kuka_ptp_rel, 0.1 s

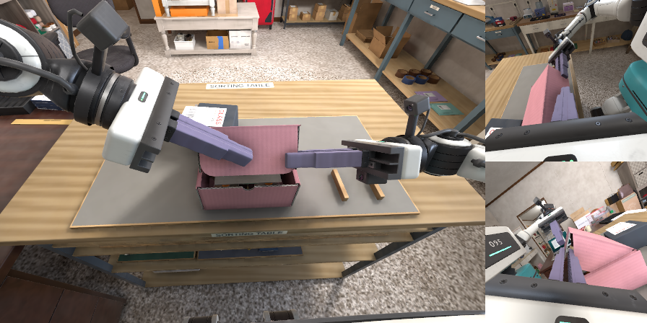R joints 70 77 -91 118 1 49 -72, 360 -98 157, 1 100 0, 77 0 -64, 10. L joints 112 52 -103 126 -50 35 -33, 352 -15 180, 0 -82 -57, -100 0 0, 0. Torso joints 280. Base. Head -3 50. Camera 146 -4 414, 64 -4 -77, -6 -100 0

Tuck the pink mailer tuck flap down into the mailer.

R: PTP_REL {A1 -0.11, A2 0.83, A3 0.13, A4 -0.54, A5 -0.07, A6 1.37, A7 0.06}
R: GRIP(9.8)
